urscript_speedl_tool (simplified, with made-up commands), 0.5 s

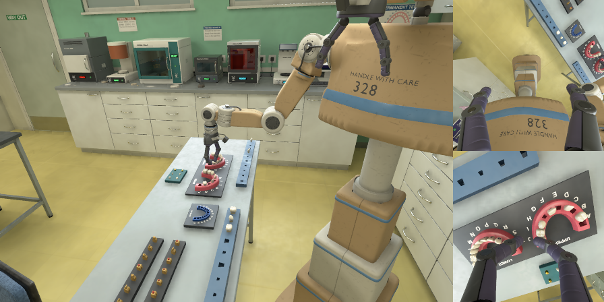R -82 594 1039, -1 100 -3, -57 -3 -82, 16, tips 0 -17 146, 0 16 146. L 273 104 594, 0 100 0, -67 0 75, 126, tips 0 75 146, 0 -74 147. Base. Camera 679, -1 46 89, 100 3 0

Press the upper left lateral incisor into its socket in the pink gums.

right: speedl(in_tool([-0.012, -0.262, -0.012, -0.16, -0.07, 0.77]), a=5)
right: rq_move(221)
right: set_thumb([0.000, -0.008, 0.003])
right: set_index([0.000, 0.014, 0.004])
left: speedl(in_tool([-0.001, 0.000, 0.000, 0.00, 0.00, 0.00]), a=5)
left: rq_move(0)
left: set_thumb([0.000, 0.000, 0.000])
left: set_index([0.000, 0.000, 0.000])
set_base([0.000, 0.000, 0.000])
